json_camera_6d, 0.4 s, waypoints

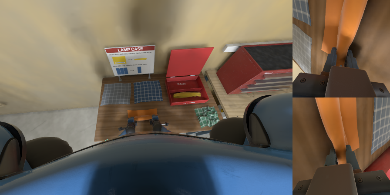R 69 184 903, -6 -16 98, -7 -98 -17, 24. L -128 201 894, -7 -16 98, 8 98 17, 24. Base. Head -6 63. Camera 919, 0 -46 -89
{"right": {"position": [0.069, 0.184, 0.903], "rotation": [-0.995, 0.083, -0.045, -0.075, -0.983, -0.167], "gripper": 0.024}, "left": {"position": [-0.128, 0.201, 0.894], "rotation": [0.995, -0.089, 0.053, 0.079, 0.983, 0.168], "gripper": 0.024}, "base": [0.000, 0.000, 0.000], "head": [-0.102, 1.098]}

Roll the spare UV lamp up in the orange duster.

{"right": {"position": [0.069, 0.182, 0.904], "rotation": [-0.995, 0.084, -0.045, -0.088, -0.991, 0.103], "gripper": 0.016}, "left": {"position": [-0.128, 0.200, 0.894], "rotation": [0.995, -0.084, 0.054, 0.090, 0.990, -0.111], "gripper": 0.017}, "base": [0.000, 0.000, 0.000], "head": [-0.102, 1.098]}
